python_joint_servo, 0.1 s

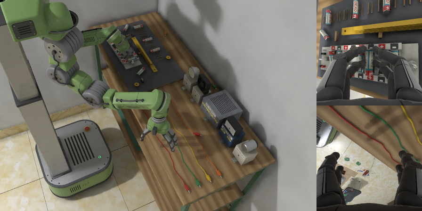R joints 52 -14 65 67 116 148 117, 331 -540 91, 0 -11 -99, 63 -77 9, 126, tips 18 -74 147, 18 74 147, -18 74 147, -18 -74 147. L joints -33 -32 60 82 109 114 -106, 472 102 63, 49 32 -81, 2 -93 -36, 11, tips 18 14 147, 18 -14 147, -18 -15 147, -18 15 147. Torso joints 734. Base. Camera -49 -1109 1206, 33 52 -78, 88 -47 6
right.servo_j([0.899, -0.241, 1.134, 1.170, 2.016, 2.587, 2.041])
right.gripper.move(0.126)
right.move_thumb(0.018, -0.074, 0.147)
right.move_index(0.018, 0.074, 0.147)
right.move_middle(-0.018, 0.074, 0.147)
right.move_ring(-0.018, -0.074, 0.147)
left.servo_j([-0.583, -0.562, 1.047, 1.435, 1.910, 1.993, -1.848])
left.gripper.move(0.011)
left.move_thumb(0.018, 0.014, 0.147)
left.move_index(0.018, -0.014, 0.147)
left.move_middle(-0.018, -0.015, 0.147)
left.move_ring(-0.018, 0.015, 0.147)
torso.move(0.734)
base.move(0.000, 0.000, 0.000)

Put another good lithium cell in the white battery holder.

left.servo_j([-0.577, -0.550, 1.020, 1.427, 1.929, 1.960, -1.823])
left.move_index(0.018, -0.014, 0.146)
left.move_middle(-0.018, -0.003, 0.143)
left.move_ring(-0.018, 0.004, 0.143)
